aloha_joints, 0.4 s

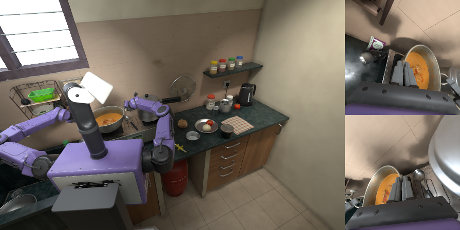R joints 101 9 69 57 99 25 36, 746 66 299, 63 58 -52, 31 -80 -52, 7. L joints 136 72 40 103 73 40 56, 632 378 297, 75 -14 -65, 30 -80 52, 7. Torso joints 818. Base. Camera -432 -299 974, 83 -1 -55, -4 -100 -5
[2.373, 1.264, 0.699, 1.797, 1.275, 0.700, 0.983, 0.08, 1.757, 0.161, 1.205, 0.998, 1.722, 0.431, 0.631, 0.08, 0.818, 0.000, 0.000, 0.000]

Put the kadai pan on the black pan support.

[2.390, 1.276, 0.698, 1.810, 1.267, 0.719, 0.977, 0.00, 1.773, 0.175, 1.194, 1.028, 1.709, 0.417, 0.665, 0.00, 0.818, 0.000, 0.000, 0.000]
